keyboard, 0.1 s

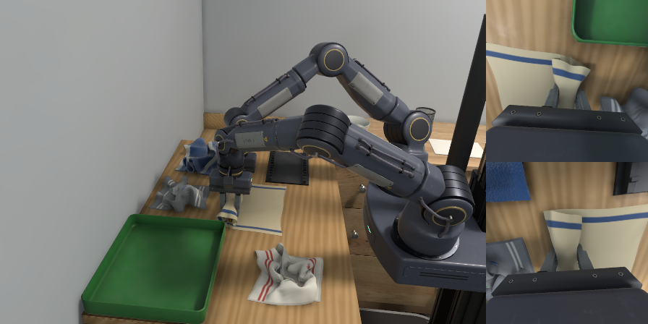R -4 690 1165, 0 100 0, 99 0 -14, 34. L -21 689 1042, 0 100 0, -99 0 14, 27. Base. Camera 706, 1 46 89, 100 -2 0

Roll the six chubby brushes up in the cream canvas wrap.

L> z9
